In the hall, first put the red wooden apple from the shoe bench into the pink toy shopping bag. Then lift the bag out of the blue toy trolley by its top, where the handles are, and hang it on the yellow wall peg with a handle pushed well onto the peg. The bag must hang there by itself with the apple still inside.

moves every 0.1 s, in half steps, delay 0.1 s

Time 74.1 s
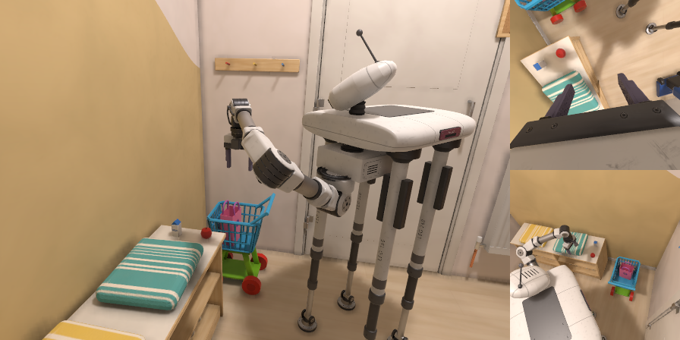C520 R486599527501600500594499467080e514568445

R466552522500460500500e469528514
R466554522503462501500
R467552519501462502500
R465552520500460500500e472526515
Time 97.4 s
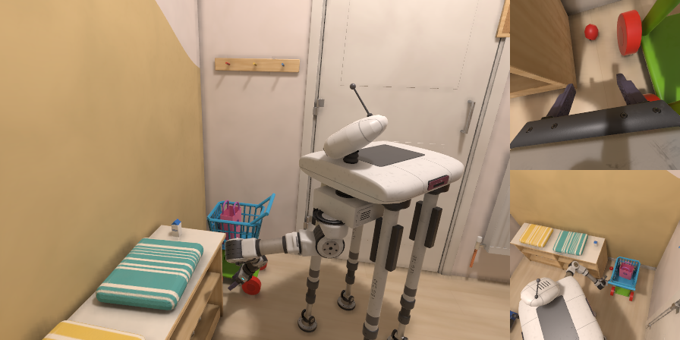C520 R476781580438577513521500598076e485677508

R516386491498500495500e487420475
R514384492498500495500e490418474
R512386492498500495500e493420470
R512386492499500494500
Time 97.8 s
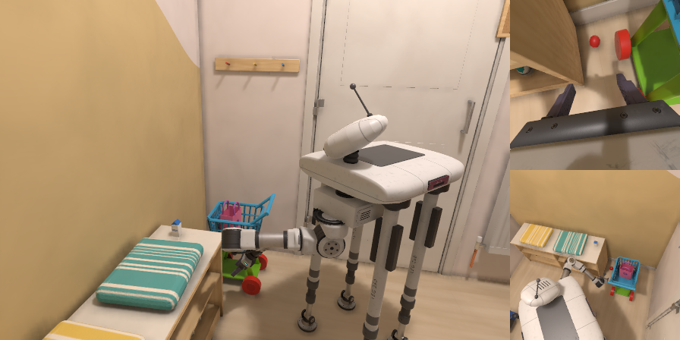C520 R480755578441580512521500598076e482661502

R510386493e503416472
R512386492498500495500
R511384495498500495486
R508384494499498492500
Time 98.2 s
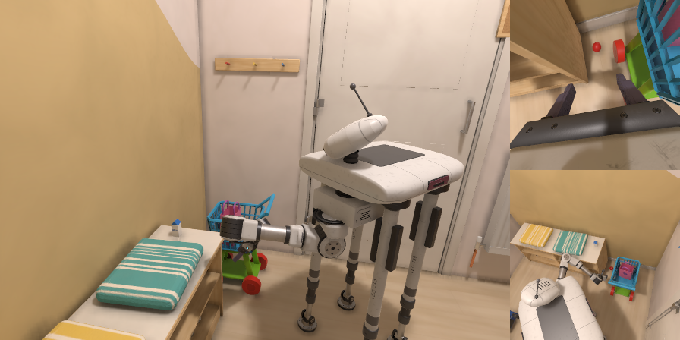C520 R482731577444582512521500598076e483644496

R506388495499498492500e518428466
R503386497499500492500e520436467
R503386497499500492500e513466461
R500386496498500490500e511478462
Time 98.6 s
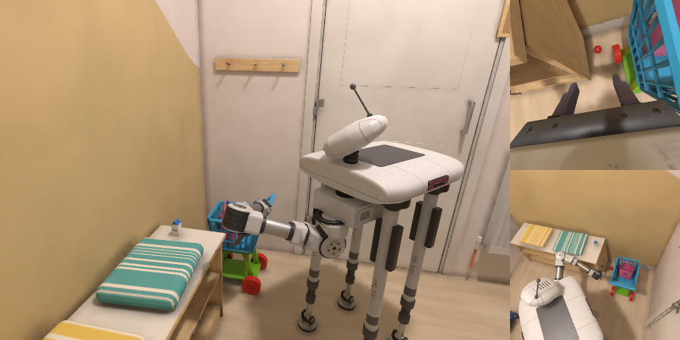C520 R483707576448585511521500598062e486630488

R498388496497500488500e507490466
R491388495497500488500e505498476
R483392492497500488500e506492480
R463400486497500488500
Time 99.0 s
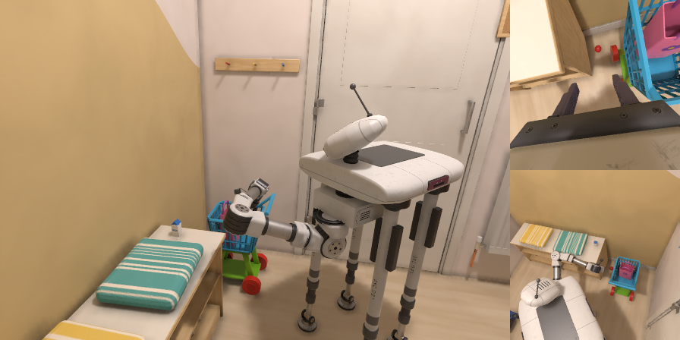C520 R482684575455589509521500598062e488627481

R441412481497500488500
R418438473498498490500
R404460471499500492500
R394482469499500492500
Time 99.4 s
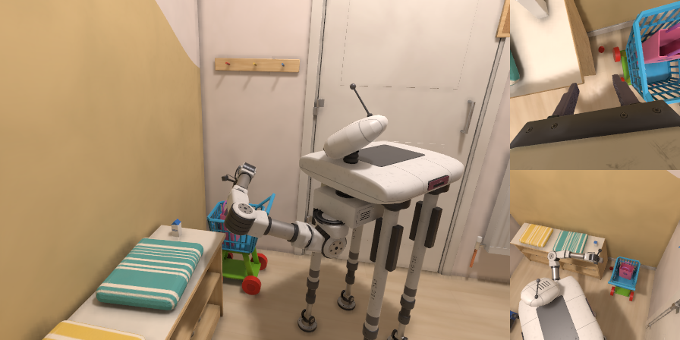C520 R469668570462592508520500598062e490624477

R391494468499500492500
R389502468499500492500
R389502468499500494500
R391502468498500495500e490524511
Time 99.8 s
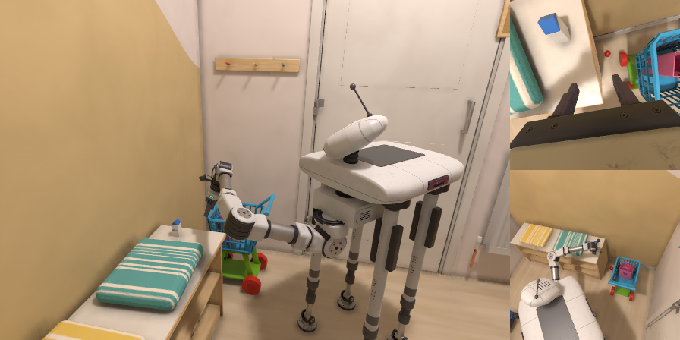C520 R450666565468594507521500598062e490627474

R393502467498498495500
R399502471498500495500
R410500475498500496500
R430500481499500498500
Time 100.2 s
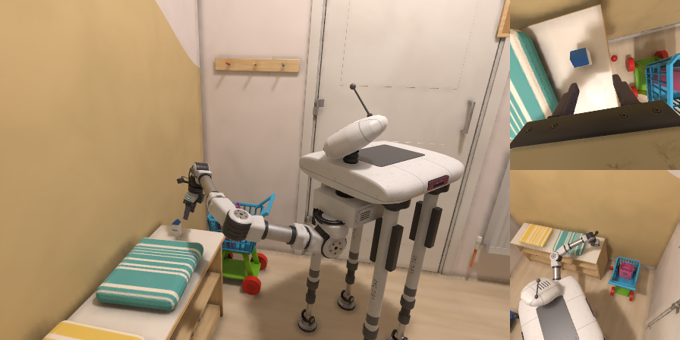C520 R425667558473596506521500598062e488631478

R450500485499500498500
R471500493500500500500
R486500498
R496500500
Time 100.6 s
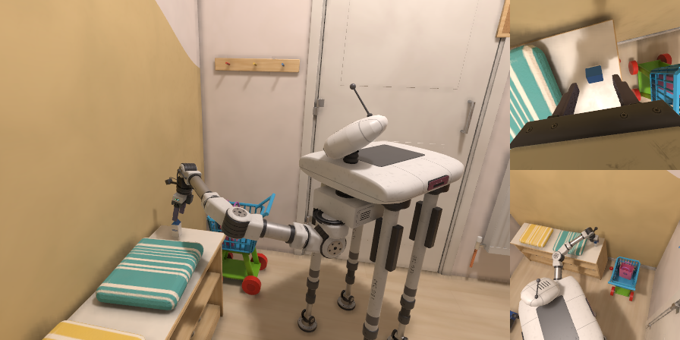C520 R416667555474597505521500598062e486632483

hold
hold
R496516502
R495534502
R490550502
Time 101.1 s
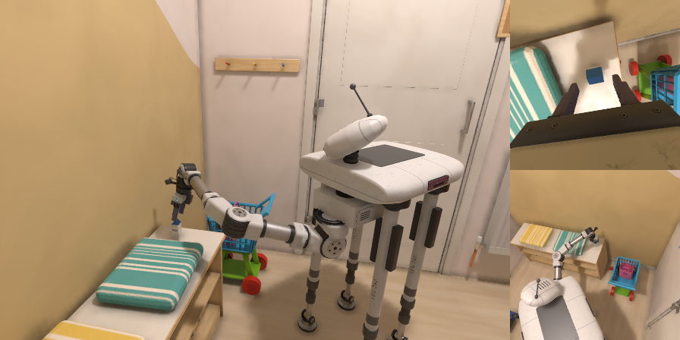C520 R416668555474596505521500598062e486632483

R490552502499500498500
R492544501
R495530502
R496514500
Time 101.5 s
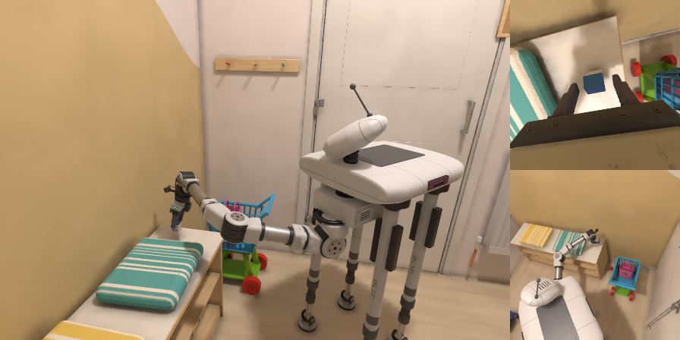C520 R414678555475597505521500598062e485637483

hold
R500500500
R500500500502498499496
hold
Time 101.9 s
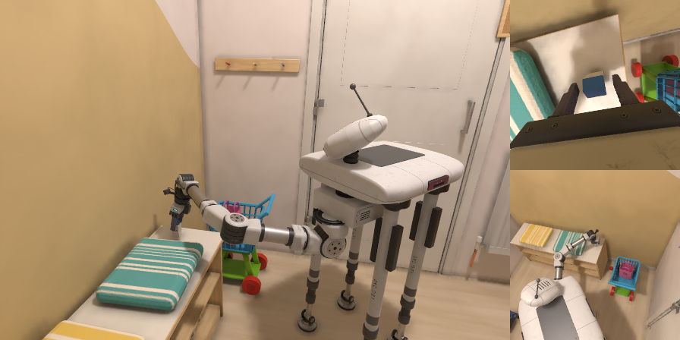C520 R413679555475597505521500598062e485638483

R500500500500500500500
hold
R500500500500500500496
hold
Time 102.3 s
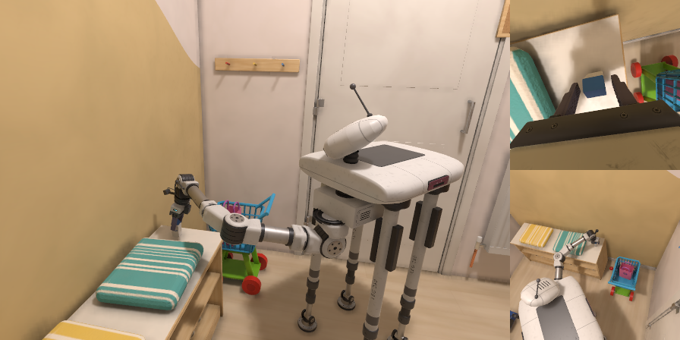C520 R413679555475597505520500598054e485638483

R500500500500500500496
hold
R500500500500500500496
hold
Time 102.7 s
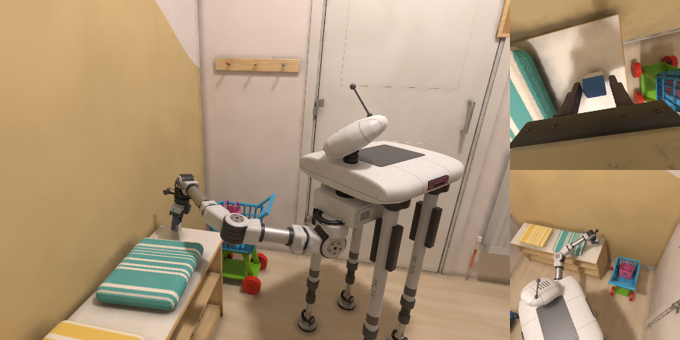C520 R413679555475597505520500598046e485638483

R500500500500500500496
hold
R500500500500500500496
hold
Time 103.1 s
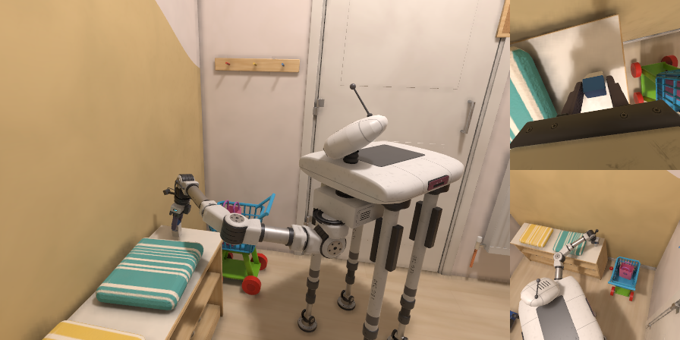C520 R413679555475597505520500598038e485638483

R500500500500500500496
hold
R500500500500500500496
hold
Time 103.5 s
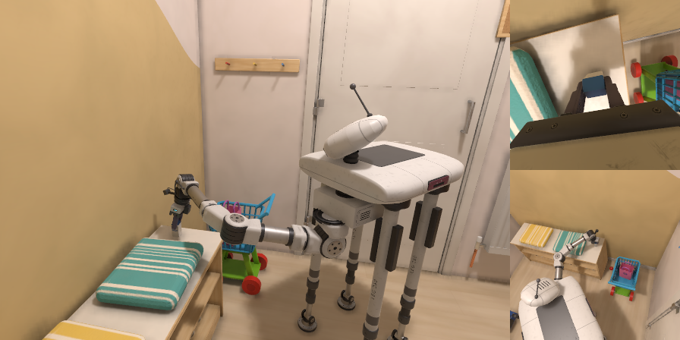C520 R413679555475597505520500598034e485638483

R500496500
R500482500
R501466502
R502456499
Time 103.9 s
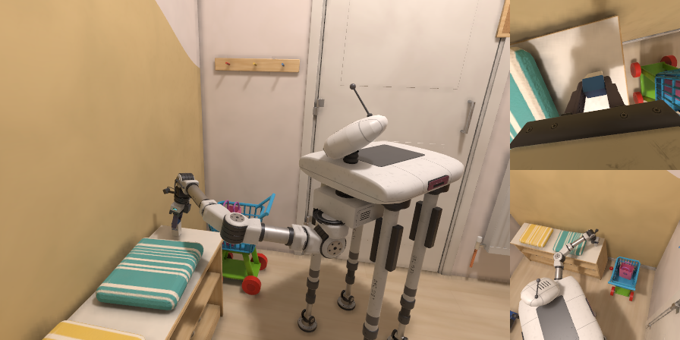C520 R413677555475597505520500598033e485637483

R502458499
R500474500
hold
R499498498
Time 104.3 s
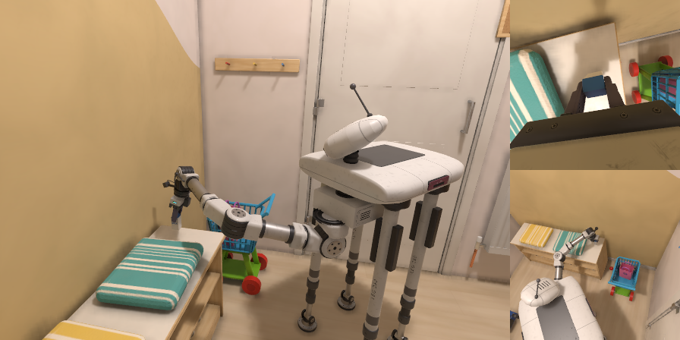C520 R413670556475597505520500598033e486633485

hold
hold
hold
R522500505501500502500
R545498513
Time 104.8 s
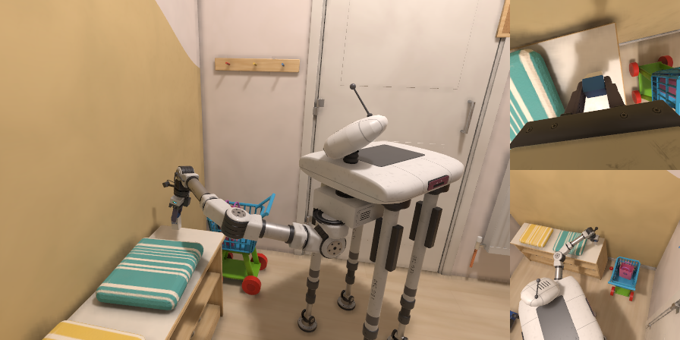C520 R413670555475597505520500598033e486633485

R567494518500500504500
R582494522501500506500
R597492525501500506500
R604492528502500505500e509490472
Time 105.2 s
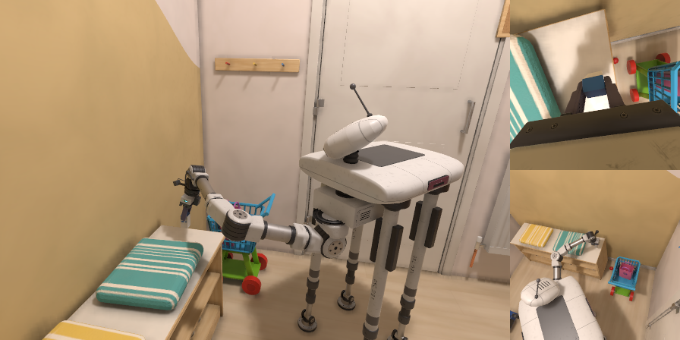C520 R426670559471596506520500598033e487631478

R608492530502500505500e507490481
R610494530501500506500
R609492528500502504500
R609494528500502504500
